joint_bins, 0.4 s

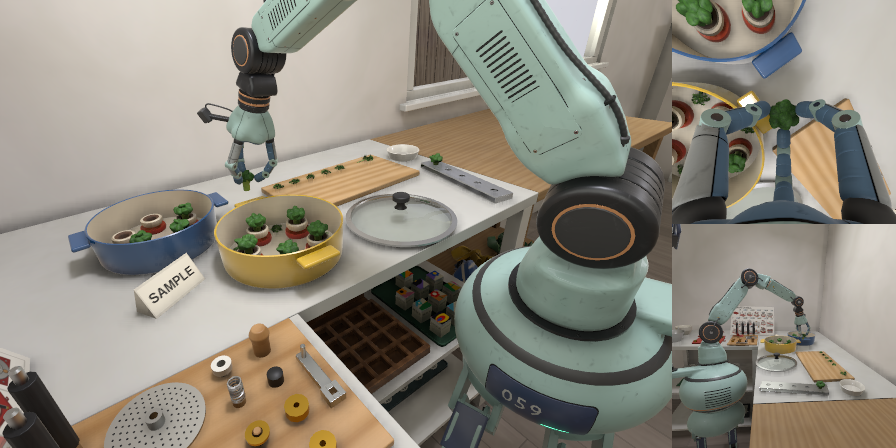R joints 92 31 87 20 47 68, -12 -624 117, 5 -30 -95, -99 -17 0, 34, tips 0 -26 146, 21 12 146, -21 12 146. Torso joints 154. Base. Camera 481 -28 395, -71 -52 -48, -57 82 -4

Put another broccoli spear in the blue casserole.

102 151 80 120 139 135 34 128 128 128 127 127 127 128 127 128 128 128 128 128
